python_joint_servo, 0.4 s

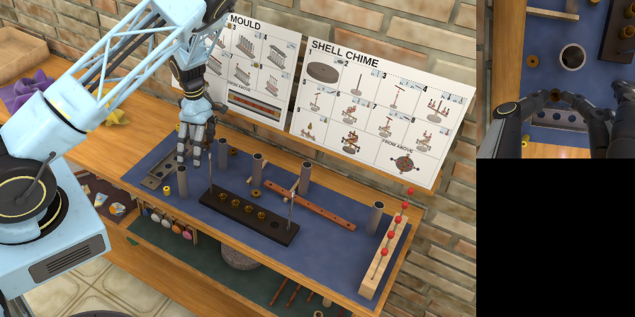R joints 1 57 39 111 -72 45 -122, 630 252 84, 9 -15 -98, -88 -48 0, 18, tips 0 -22 175, 30 107 169, 0 19 177, -30 107 170. Torso joints 594. Camera 79 -702 1078, 42 58 -70, 82 -57 1
arm.servo_j([0.021, 0.991, 0.674, 1.929, -1.256, 0.778, -2.136])
arm.gripper.move(0.018)
arm.move_thumb(0.000, -0.022, 0.175)
arm.move_index(0.030, 0.107, 0.169)
arm.move_middle(0.000, 0.019, 0.177)
arm.move_ring(-0.030, 0.107, 0.170)
torso.move(0.594)

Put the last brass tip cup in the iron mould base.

arm.servo_j([0.151, 0.837, 0.772, 2.015, -1.090, 0.843, -2.195])
arm.gripper.move(0.003)
arm.move_thumb(0.000, -0.010, 0.170)
arm.move_index(0.030, 0.098, 0.175)
arm.move_middle(0.000, 0.000, 0.170)
arm.move_ring(-0.030, 0.099, 0.175)
